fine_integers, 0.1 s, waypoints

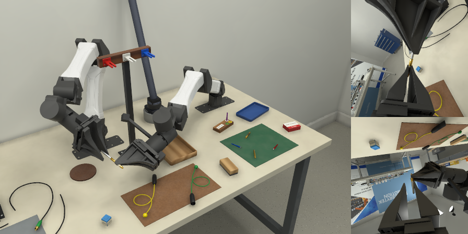R 336 -385 165, 84 39 -39, -39 92 6, 20. L 374 -353 153, 18 -93 -32, -50 20 -84, 6. Camera 1185 -688 824, -71 48 -51, 56 83 -1
33632,-38472,16513,-3579,19499,3278,2031,37357,-35263,15265,7916,-23038,17231,578

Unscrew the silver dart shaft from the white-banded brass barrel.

33379,-38320,16325,691,20148,6089,1985,37321,-35248,15210,7801,-23010,17316,0
